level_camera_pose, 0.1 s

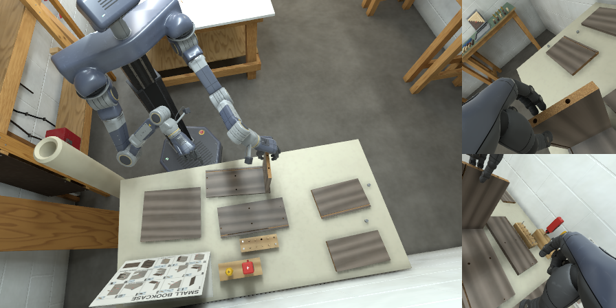R -238 984 421, 19 96 -22, 62 -29 -73, 51, tips 15 2 124, 15 92 126, 7 44 74, -10 40 66, -22 40 59. L 83 996 411, 2 100 -5, -100 2 -6, 32, tips 15 -23 124, 24 -70 125, 6 -70 125, -10 -41 62, -22 -40 57. Base. Camera 2031, -7 91 40, 100 8 0
R440746355519596478562471427051t500500500i500500500m500500500r500500500l500500500 L521749353502600495400502494032t500500500i500500500m500500500r500500500l500500500 B500500500

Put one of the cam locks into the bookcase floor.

Ri500501500 L521744353502600495400502494032r500500501l501501502
